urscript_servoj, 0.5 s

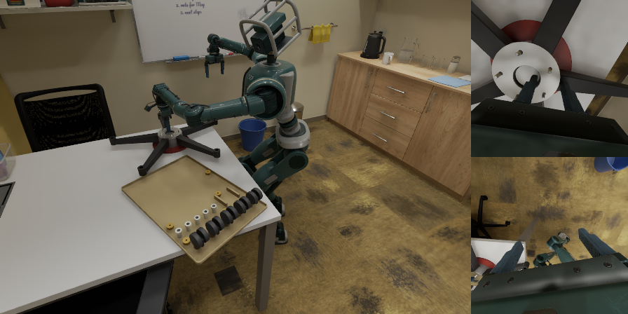R joints 112 80 -89 110 -79 110 -104, 368 -401 232, 1 0 -100, -70 -72 -1, 110. L joints 80 14 -75 65 76 -97 76, 563 74 81, 0 -2 -100, 47 -88 1, 47. Torso joints 252. Base. Camera 84 1297 733, 8 -83 -56, -100 -9 -1
servoj([1.9484, 1.4005, -1.5459, 1.9161, -1.3743, 1.9132, -1.8207]) # right
rq_move(0) # right
servoj([1.3892, 0.2517, -1.3006, 1.1348, 1.3288, -1.6854, 1.3317]) # left
rq_move(145) # left
set_torso([0.252])
set_base([0.000, 0.000, 0.0000])

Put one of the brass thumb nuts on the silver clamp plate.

servoj([1.9488, 1.4005, -1.5455, 1.9171, -1.3740, 1.9138, -1.8197]) # right
servoj([1.4152, 0.2869, -1.2756, 1.1977, 1.3509, -1.7383, 1.3651]) # left
set_base([0.000, 0.000, -0.0001])
